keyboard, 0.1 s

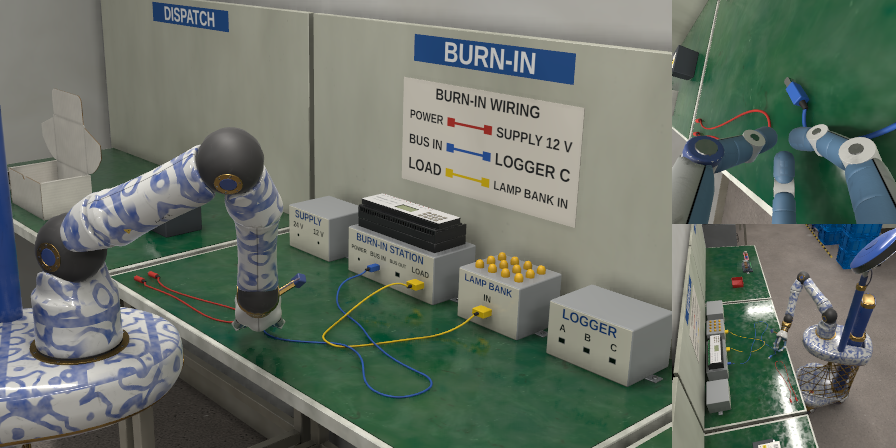R -152 729 1701, -8 53 84, 5 85 -53, 13, tips 0 -15 146, 12 7 146, -12 7 146. Base. Camera 1572, 0 30 95, 100 0 0

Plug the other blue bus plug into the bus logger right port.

> z6
